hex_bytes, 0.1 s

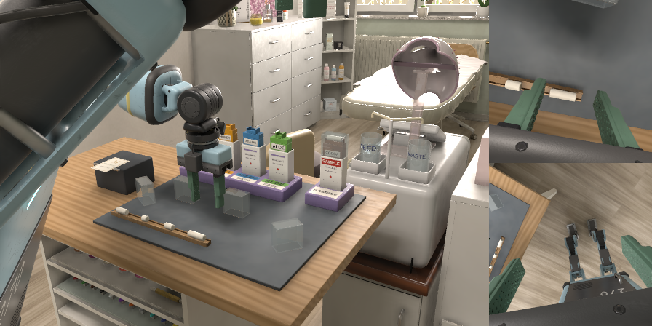R 56 28 528, 0 100 0, 17 0 -99, 110. L -95 439 909, 0 100 0, 83 0 -56, 55. Base. Camera 534, -1 37 93, 100 4 0

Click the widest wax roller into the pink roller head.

8008008008008008000007727F488D8008008007FE800800800
